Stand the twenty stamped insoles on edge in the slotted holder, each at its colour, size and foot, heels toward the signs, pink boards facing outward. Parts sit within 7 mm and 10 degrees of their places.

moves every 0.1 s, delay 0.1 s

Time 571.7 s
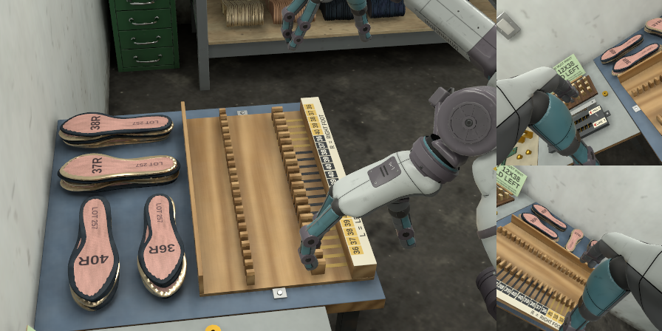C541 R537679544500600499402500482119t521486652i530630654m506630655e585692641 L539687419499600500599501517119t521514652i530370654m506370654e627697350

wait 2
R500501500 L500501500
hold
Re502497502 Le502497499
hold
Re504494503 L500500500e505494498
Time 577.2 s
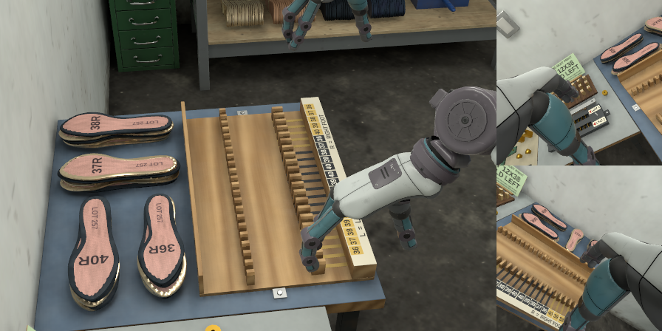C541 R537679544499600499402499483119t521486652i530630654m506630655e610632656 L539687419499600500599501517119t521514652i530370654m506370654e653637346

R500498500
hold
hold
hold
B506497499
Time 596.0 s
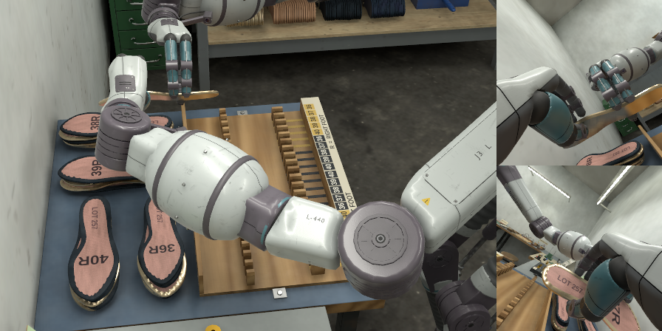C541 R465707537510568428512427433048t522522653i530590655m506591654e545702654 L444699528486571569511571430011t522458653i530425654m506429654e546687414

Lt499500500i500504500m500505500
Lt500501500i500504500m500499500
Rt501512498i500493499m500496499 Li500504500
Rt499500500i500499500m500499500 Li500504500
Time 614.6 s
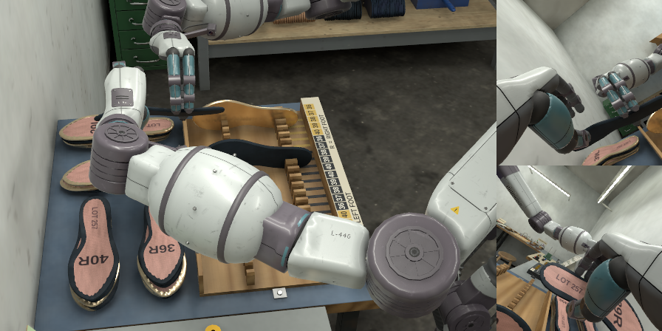C541 R467707524510568427512427433051t521521653i530592655m506592655e544709645 L447691507487571570509571430036t521470653i530414655m506414655e553681402

L498507508t500496500i500504500m500504500
L497514516501499499500t500495500i500506500m500505500
L497516517t500495500m500505500
L498512513t500496500i500506500m500505500
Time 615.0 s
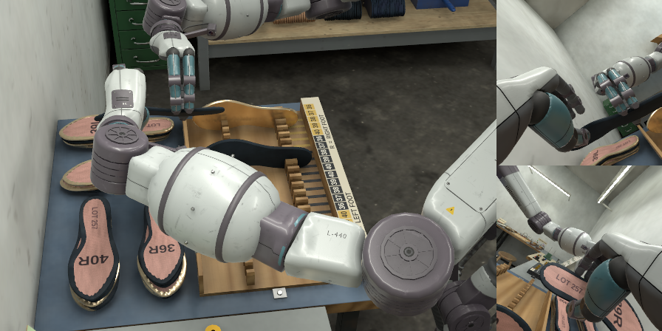C541 R467707524510568427512427433051t521521653i530592655m506592655e544709645 L446695511487570570511571431028t521467653i530418655m506418655e552682404

L498509509t500497500i500506500m500505500
L499508507t500497500i500506500m500505500
L499505504t500496500i500506500m500505500
Lt500496500i500506500m500505500
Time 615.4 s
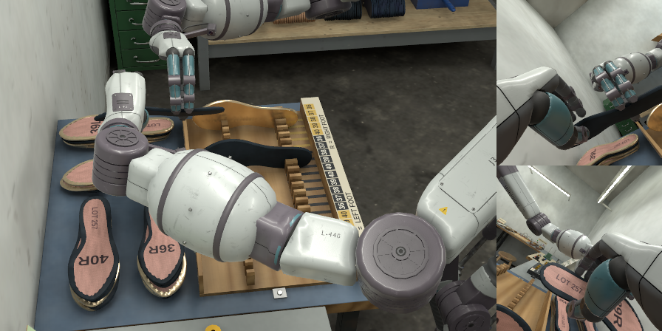C541 R467707524510568427512427433051t521521653i530592655m506592655e544709645 L445698514487570570511571431018t522463653i530425655m506424655e550685407

Lt500496500i500506500m500505500
Lt500496500i500506500m500505500
Lt500496500i500506500m500505500
Lt500496500i500502499m500506500
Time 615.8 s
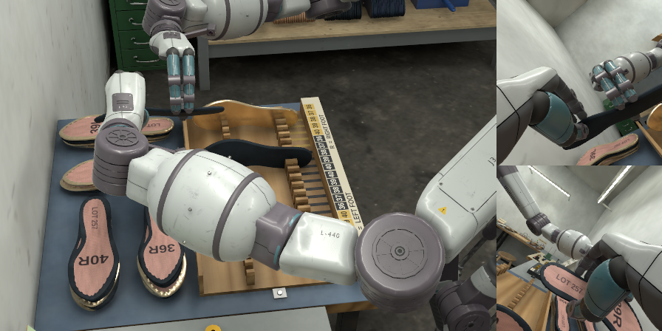C541 R467707525510568427512427433051t521521653i530592655m506592655e544709645 L445699515487570570511571431007t522458653i530432655m506430655e550686407

Lt500498499i500504498m500501499
Lt500491497i500508497m500501498
L501500500t501485495i499511496m501503497
L501500499t501484495i499512496m501504498
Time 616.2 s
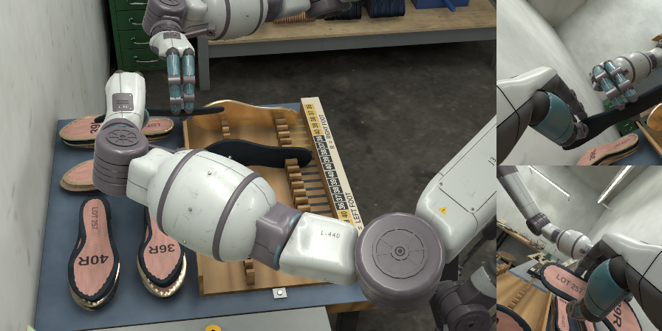C541 R467707525510568427512427433051t521521653i530592655m506592655e544709645 L445699515487570570511571431004t522457653i530433655m506432654e550686407

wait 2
Lt502484495i500512495
hold
Rt500511499i500493499m500496499
Rt499500500i500499500m500499500
R500500500500499499500t500499500i500501500m500501500
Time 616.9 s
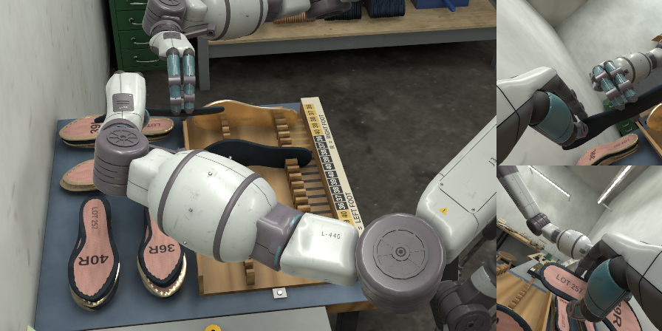C541 R467707524510568427512427433052t521520653i530592655m506593655e544709645 L445699514487570570511571431003t522456653i531434655m506433654e551686407

hold
R499494506500500500500t501500500i500501500m500501500
R498484517i500501500m500501500
R495478530503500501500t500496500i500505500m500505500
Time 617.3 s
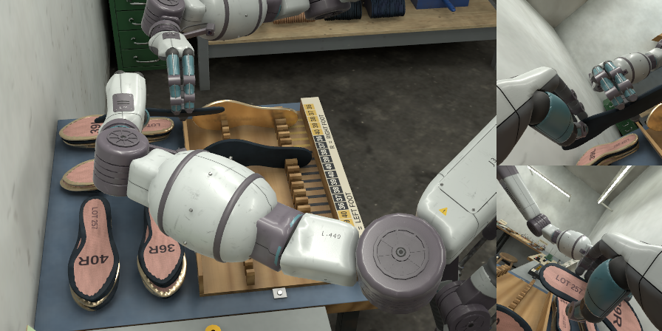C541 R467707525511568427512427433056t521518654i530593655m506594655e544709645 L445699514487570570511571431003t522456653i531434655m506433654e551686407

R490480538507500501500t500495500i500508500m500507500
R486490539511501500500t500497500e493470521 L508500502496500500500e502490491
R483502536515501501500i500503500 L523501505489500501500e506478480
R482509533518501501500 L534501507484499501500e508469473
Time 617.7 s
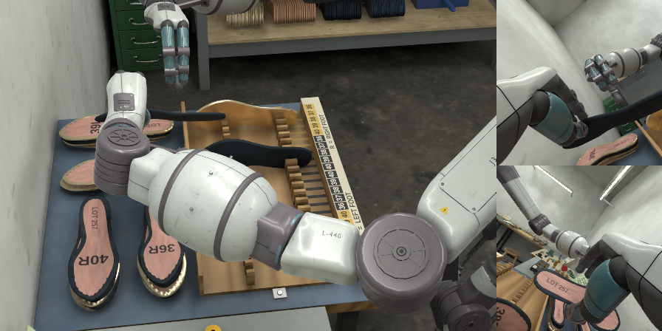C541 R463700539509574434512433427066t521514654i530600655m506600655e542700653 L446699515487571569511570429003t521456653i531434655m506432654e551685406

R482511530519501501500 L539500508483499501500e508464473
R482513530519501501500 L539502508483499501500e505461477
R481512531518501502500 L538501509483500501500e502458482
R485510525515500502500 L538502509482500500500e499456487
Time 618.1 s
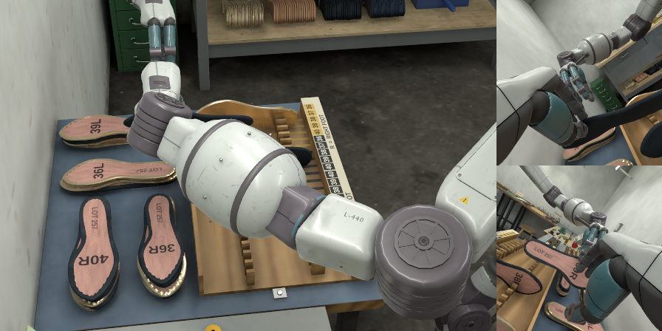C541 R455705553507589454513454412067t521514653i530601655m506601655e538689657 L461700518485585550511552415003t521456653i531434655m506432654e554670396

R493505512508500501500 L538502509482500500500e496456492
R499501502 L538501510483499500500e494456496
L538502510483499500500t503484495e492459501
R500499500 L538501510483499500500e490461505
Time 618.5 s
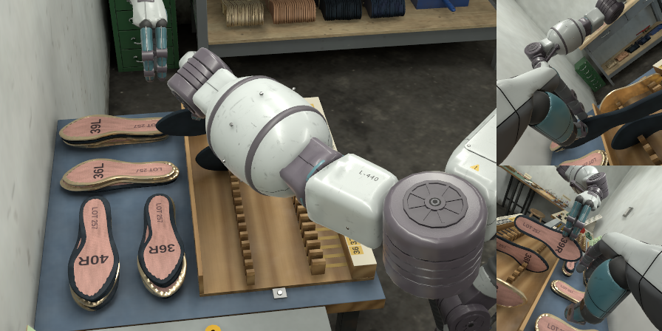C541 R451708560505594466513466407067t521514654i530601655m506601655e536684657 L476702521484595527512529405003t521456653i531434655m506432654e553653392

L538502510482500500500e488464509
L529503508486500500500e489474510
L514500504493500500500
hold
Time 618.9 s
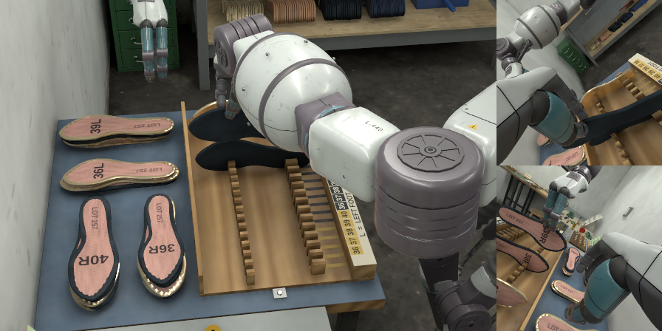C541 R451707560505594466513466407067t521514654i530601655m506601655e536684657 L491704524483599505513507401003t522456653i531434655m506432654e549638394

hold
hold
hold
hold
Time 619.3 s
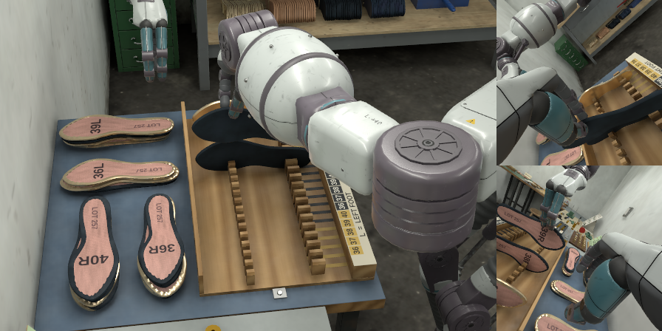C541 R451707560505594466513466407067t521514654i530601655m506601655e536684657 L492704524484599503513505401003t522456653i531434655m506432654e549638395

R501499500 L500500502
L500500501
hold
Lt504484495
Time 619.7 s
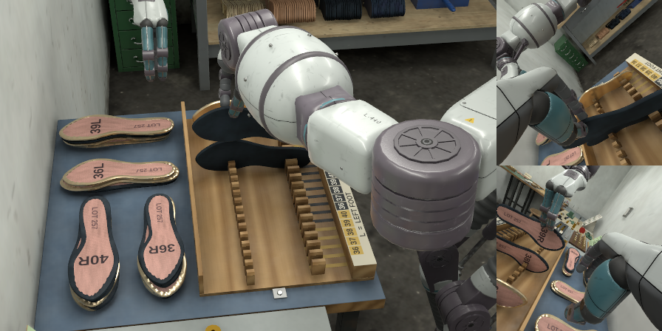C541 R451707560505594466513466407067t521514654i530601655m506601655e536684657 L492704525484599503513505401003t522456653i531434655m506432654e549638395

hold
Rt500499500i500502500m500502500 L501501500500499501500
Rt500496500i500505500m500505500 L505505501499496506500
Rt500495500i500505500 L509511503499493510500
L508519503499494508500
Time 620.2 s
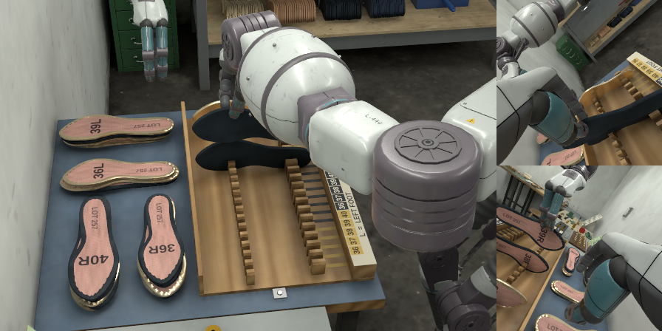C541 R451707560505594466513466407070t521513654i530603655m506603655e536684657 L492705525481598502515505401003t522456653i531434655m506432654e549637394

R500500500 L504525501500498504500e500512500
Ri500501500m500501500 L500525499
L499520499
L500515500500501500500
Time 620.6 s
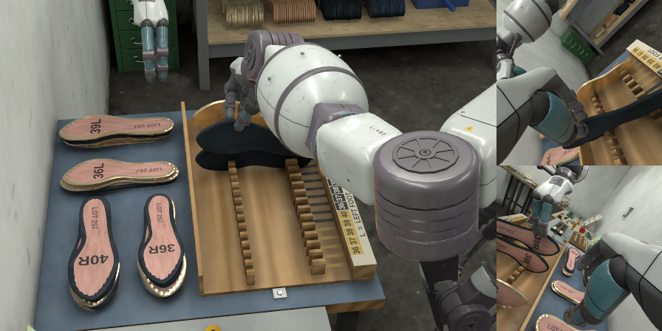C541 R451707560505594466513466407076t521509654i530606655m506606655e536684657 L494713525474596500520506402003t522456653i531434655m506432654e549642394

L501512500500502500500
L501512500
L500513500
L500514500
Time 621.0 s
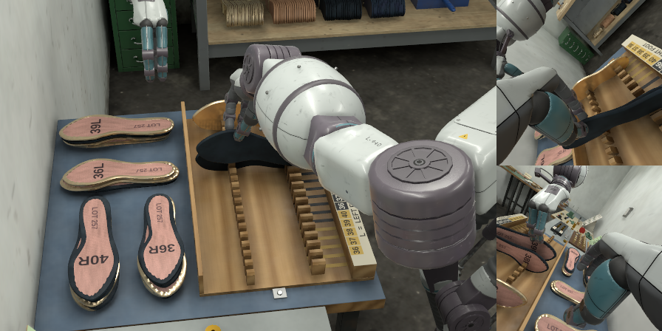C541 R451707560505594466513466407077t521509653i530607655m506607655e536684657 L494719525474596501518506402003t522456653i531434655m506432654e549645394

L500512500
L500508500
hold
hold
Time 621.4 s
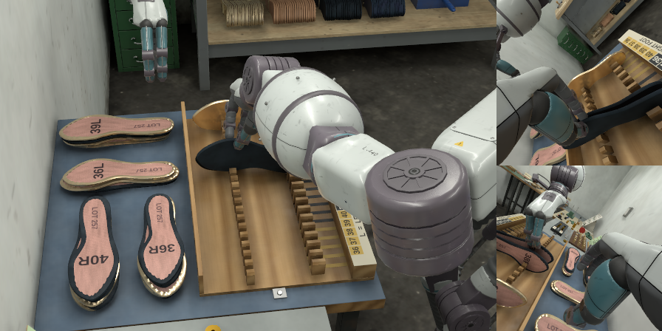C541 R451707560505594466513466407077t521509653i530607655m506607655e536684657 L494724525474596501518506402003t522456653i531434655m506432654e549648395

hold
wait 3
L500500499
hold
hold
